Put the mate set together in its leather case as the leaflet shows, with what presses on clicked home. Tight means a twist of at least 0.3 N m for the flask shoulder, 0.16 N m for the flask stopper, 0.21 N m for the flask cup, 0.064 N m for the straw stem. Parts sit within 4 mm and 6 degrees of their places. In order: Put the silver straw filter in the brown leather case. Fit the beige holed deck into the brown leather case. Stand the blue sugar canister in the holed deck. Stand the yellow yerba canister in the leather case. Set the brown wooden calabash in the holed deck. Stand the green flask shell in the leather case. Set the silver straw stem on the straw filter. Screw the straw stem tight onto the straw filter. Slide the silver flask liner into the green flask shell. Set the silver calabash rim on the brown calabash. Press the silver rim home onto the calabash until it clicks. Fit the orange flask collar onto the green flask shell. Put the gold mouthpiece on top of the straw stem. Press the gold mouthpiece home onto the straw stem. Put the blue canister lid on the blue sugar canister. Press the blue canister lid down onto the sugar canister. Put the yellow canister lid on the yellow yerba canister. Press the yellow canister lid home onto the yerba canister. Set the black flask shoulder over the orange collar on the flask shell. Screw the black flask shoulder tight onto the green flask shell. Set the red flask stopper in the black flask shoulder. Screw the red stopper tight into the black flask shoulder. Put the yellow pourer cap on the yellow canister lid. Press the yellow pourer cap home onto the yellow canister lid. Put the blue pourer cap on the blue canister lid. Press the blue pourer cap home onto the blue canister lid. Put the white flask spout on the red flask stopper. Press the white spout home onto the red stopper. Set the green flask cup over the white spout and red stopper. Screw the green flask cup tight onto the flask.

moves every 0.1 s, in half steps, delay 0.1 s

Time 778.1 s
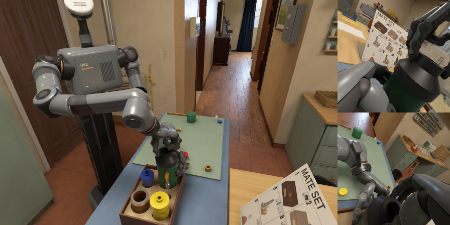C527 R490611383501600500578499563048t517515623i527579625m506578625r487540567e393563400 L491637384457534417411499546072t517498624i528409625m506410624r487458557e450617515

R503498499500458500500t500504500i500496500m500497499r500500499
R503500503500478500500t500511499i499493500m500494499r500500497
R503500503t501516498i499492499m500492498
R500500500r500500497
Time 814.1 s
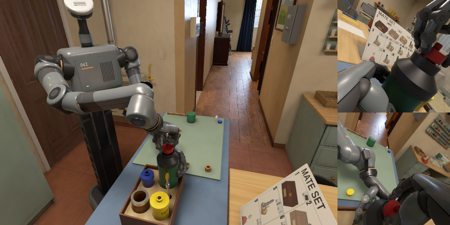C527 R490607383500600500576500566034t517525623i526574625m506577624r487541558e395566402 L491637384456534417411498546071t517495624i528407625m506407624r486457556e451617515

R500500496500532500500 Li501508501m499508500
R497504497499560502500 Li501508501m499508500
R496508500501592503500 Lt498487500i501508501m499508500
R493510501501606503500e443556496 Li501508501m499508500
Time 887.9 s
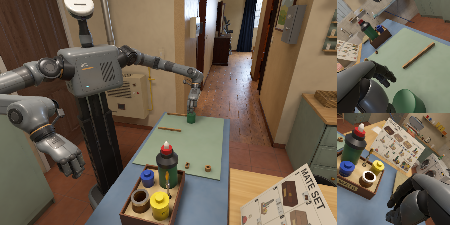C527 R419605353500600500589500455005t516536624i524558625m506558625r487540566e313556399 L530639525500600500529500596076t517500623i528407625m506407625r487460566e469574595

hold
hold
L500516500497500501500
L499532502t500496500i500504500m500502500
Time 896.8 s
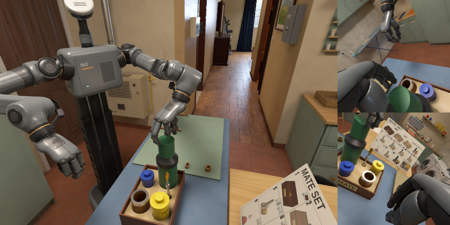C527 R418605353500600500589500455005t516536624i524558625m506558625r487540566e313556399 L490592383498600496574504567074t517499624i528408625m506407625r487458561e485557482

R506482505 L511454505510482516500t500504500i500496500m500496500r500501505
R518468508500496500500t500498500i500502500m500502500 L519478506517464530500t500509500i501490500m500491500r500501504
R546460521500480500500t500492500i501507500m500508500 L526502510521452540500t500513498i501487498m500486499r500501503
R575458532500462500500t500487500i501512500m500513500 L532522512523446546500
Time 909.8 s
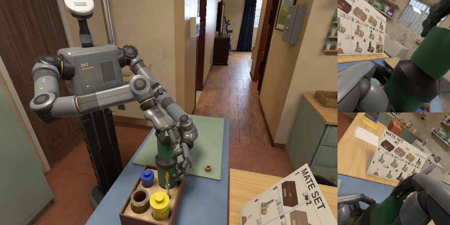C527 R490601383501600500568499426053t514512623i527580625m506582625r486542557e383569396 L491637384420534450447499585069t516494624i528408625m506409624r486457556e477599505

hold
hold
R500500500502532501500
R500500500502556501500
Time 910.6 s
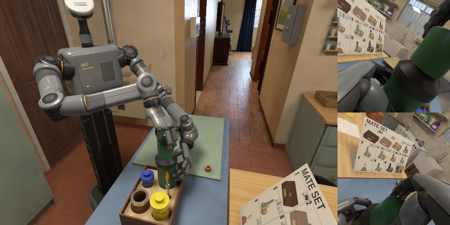C527 R490601383501600500546499411053t514512624i527580625m506582625r486543557e389570399 L491637384420534450447499585069t515494624i528408625m506409624r486457556e477599504

R500500500501496503500t510541488 L503500499t502478498i499511500m500510499
R500500500501492503500 L504498502t500500501i500500501m500501500
Lt500501500i500499500m500499500
R498500499500500500500 Lt500501500i500499500m500498500
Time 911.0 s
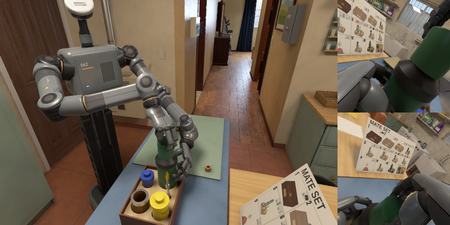C527 R490601383500600500550500413053t518512624i527580625m506582625r486543557e388570399 L491637384420534450447499585073t515497624i528407625m506408625r486457556e477599505

R499498502 Lt500501500i500498500m500498500
R499494502 L502500501t500502500i500497500m500498500
R504494502t503540489i498478496 L514500508t501510499i501493500m500492500r500501504
R506494501 L529500518t502515498i501492500m500487500r500501505
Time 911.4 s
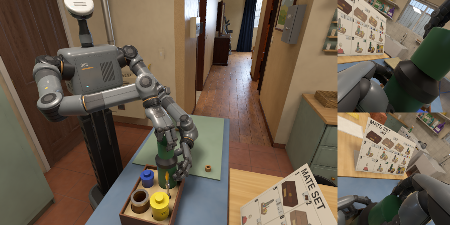C527 R490601383500600500550500413052t521512624i527581625m506581625r486543557e388570399 L493637384421534450446499584082t515501623i528402625m506403625r486457557e477599505

L542498528t502514498i501493499r500501505
R499498502t501541489m500480495 L551498537t501507499i500495499r500501505
R499500502 L551498537t500501500r500501505
Rt500531494i499484498m500485497 L543494531r500501504
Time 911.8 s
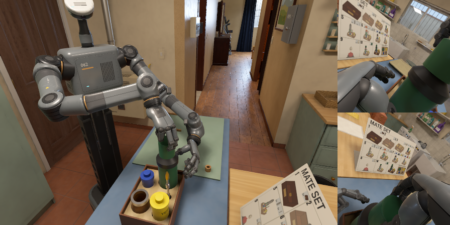C527 R491601383500600500550500413053t520512624i527580625m506582625r486543557e389569399 L503637391421534449446499584096t517514621i529394624m506393625r487459564e480597507

R498500499t501511499i500495500m500495499 L525476518
Rt501500500i500501500m500501500 L508454506
Rt502499500i500501500 L500444500e518496528
Rt501499500i500502500m500501500 L498448499
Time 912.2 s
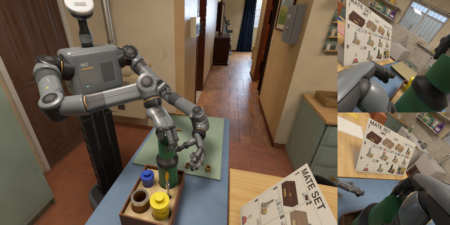C527 R491601383500600500550500413057t520509624i527582625m506583625r486543557e389570399 L507629393421534449446499584096t517513622i529395624m506393625r487460566e484596511

Rt501499500i500502500m500502500 L500468500
Rt500495499i501505500m500505500r500499501 L500490500
Rt498491499i501510500m500511500r500499505
R500498500t497491500i501510500m500510500r500499505
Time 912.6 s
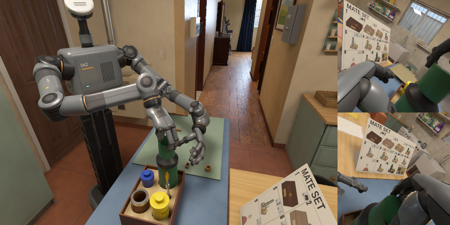C527 R491601383500600500550500413068t520504623i527588625m506589625r487542558e389570399 L507625393421534449446499584096t517513622i529395624m506393625r487460566e485596513

R499484502t497495500i500505500m500505500r500499505
R499466502t498499500m500500499r500499505e502480495
R500440500i500499500r500499504e508466493
R500422500m500499500r500499503
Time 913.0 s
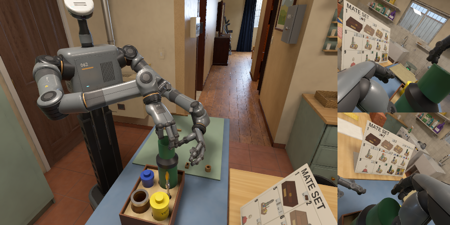C527 R491594383500600500549500413077t517500623i528593625m506594624r487541565e389565398 L507625393421534449446499584096t517513622i529395624m506393625r487460566e485596513

R499426502
R499446502
R500472500
R500492500
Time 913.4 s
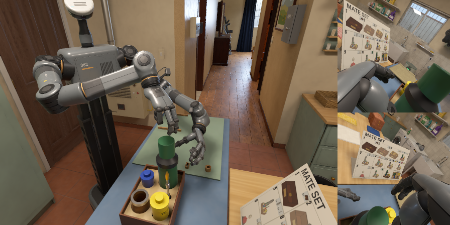C527 R491581383500600500550500413077t517500623i528593625m506593625r487540566e391560398 L507625393421534449446500584096t517513622i529395624m506393625r487460566e485596513

hold
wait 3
L501498503
hold
hold
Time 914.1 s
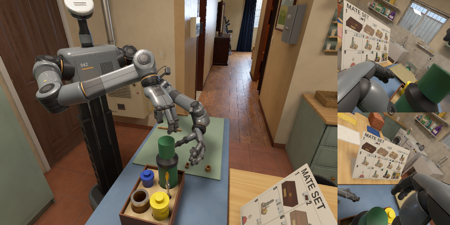C527 R491581383500600500550500413077t517500623i528593625m506593625r487540566e391560398 L507625394421534449446500584096t517513622i529395624m506393625r487460566e485596513

hold
hold
hold
hold
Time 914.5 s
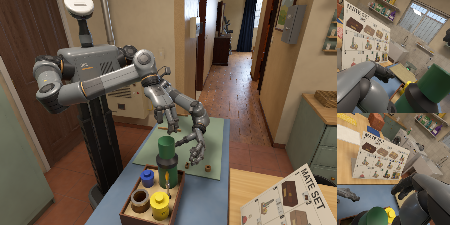C527 R491582383500600500550500413077t517500623i528593625m506593625r487540566e391560398 L507625394421534449446500584096t517513622i529395624m506393625r487460566e485596513

hold
hold
hold
hold
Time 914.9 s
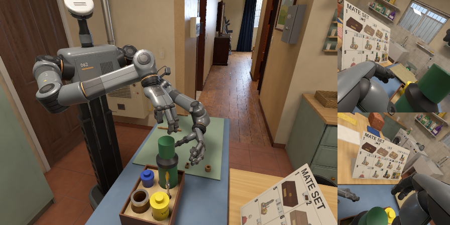C527 R491582383500600500550500413077t517500623i528593625m506593625r487540566e391560398 L507625394421534449446500584096t517513622i529395624m506393625r487460566e485596513

done
